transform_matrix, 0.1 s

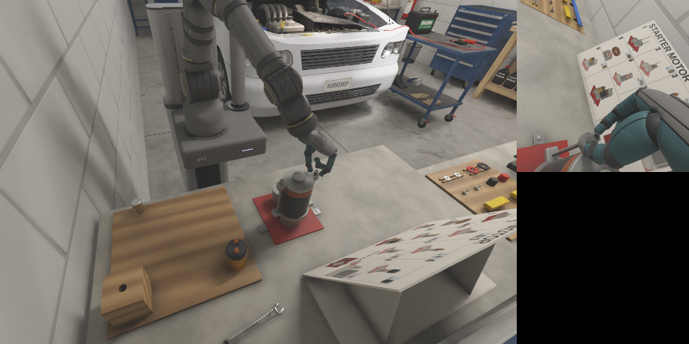R 450 193 997, -1 -1 -100, 74 67 -1, 7, tips 13 26 104, 13 53 106, 5 36 62. Base. Camera 799 -112 1379, -68 30 -67, 37 93 4
matrix: -0.668 0.744 -0.007 0.450 0.744 0.668 -0.007 0.193 -0.001 -0.010 -1.000 0.997; gripper: 0.007; thumb: 0.013 0.026 0.104; index: 0.013 0.053 0.106; middle: 0.005 0.036 0.062
base: 0.000 0.000 0.000

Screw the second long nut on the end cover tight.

matrix: -0.945 0.326 -0.003 0.451 0.326 0.945 -0.001 0.195 0.002 -0.002 -1.000 0.998; thumb: 0.012 0.026 0.105
